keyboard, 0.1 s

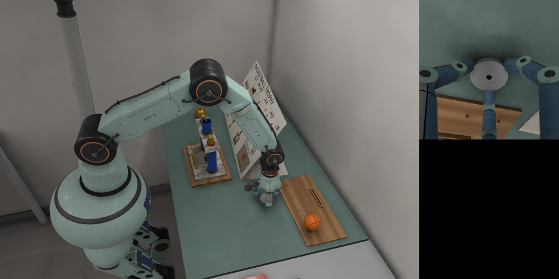R 176 992 764, 0 100 0, 4 0 100, 42, tips 0 -29 146, 25 14 146, -25 15 146. Base. Camera 1010, -3 66 75, 100 4 0

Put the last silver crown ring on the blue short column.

> a2 r17 w2 x15
